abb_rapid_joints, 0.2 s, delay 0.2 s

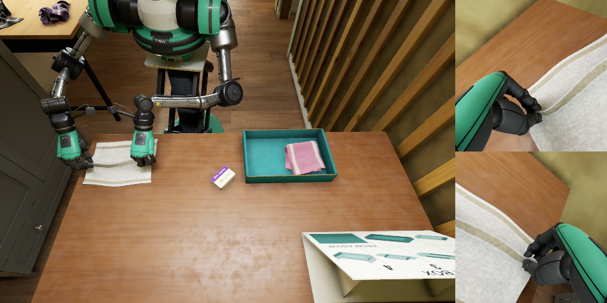R joints 48 40 -38 96 47 -69 21, 592 -179 41, -3 8 -100, 97 26 0, 0, tips 18 45 122, 20 60 126, 3 56 124, -12 53 121, -28 55 110. L joints 51 18 -51 99 16 -88 59, 556 15 43, 2 -9 -100, -100 -10 -1, 0, tips 17 -36 125, 22 -51 126, 8 -50 125, -13 -48 121, -28 -49 110. Torso joints 231. Base. Camera 941 390 774, -54 -8 -84, -15 99 0
T_ROB_R: MoveAbsJ [48.5,40.3,-38.4,95.9,47.1,-68.9,20.8], vmax, fine, tool0;
T_ROB_R: g_MoveTo 0.0;
T_ROB_R: Set_thumb [17.6,44.6,121.7];
T_ROB_R: Set_index [20.5,59.7,125.5];
T_ROB_R: Set_middle [3.1,55.8,124.2];
T_ROB_R: Set_ring [-12.4,53.0,121.4];
T_ROB_R: Set_little [-27.9,54.8,109.5];
T_ROB_L: MoveAbsJ [51.5,17.9,-51.2,99.1,16.3,-87.9,59.0], vmax, fine, tool0;
T_ROB_L: g_MoveTo 0.0;
T_ROB_L: Set_thumb [16.6,-35.9,124.9];
T_ROB_L: Set_index [22.2,-51.3,126.0];
T_ROB_L: Set_middle [8.2,-50.1,124.6];
T_ROB_L: Set_ring [-12.7,-47.5,121.2];
T_ROB_L: Set_little [-27.9,-48.6,109.6];
Set_torso [231.3];
Set_base [0.0,0.0,0.0];

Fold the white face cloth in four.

T_ROB_R: MoveAbsJ [51.9,40.0,-37.4,96.6,48.8,-73.1,20.9], vmax, fine, tool0;
T_ROB_R: Set_thumb [21.5,78.6,100.7];
T_ROB_R: Set_index [19.4,33.8,113.5];
T_ROB_R: Set_middle [5.1,46.1,119.2];
T_ROB_R: Set_ring [-12.4,52.0,121.4];
T_ROB_R: Set_little [-27.9,54.7,109.5];
T_ROB_L: MoveAbsJ [54.6,16.7,-49.1,99.7,18.6,-92.2,57.4], vmax, fine, tool0;
T_ROB_L: Set_thumb [21.6,-81.2,98.3];
T_ROB_L: Set_index [17.4,-23.7,111.0];
T_ROB_L: Set_middle [5.1,-39.0,118.3];
T_ROB_L: Set_ring [-12.7,-47.7,121.6];
T_ROB_L: Set_little [-27.8,-49.4,109.6];
Set_base [-0.1,0.1,0.0];
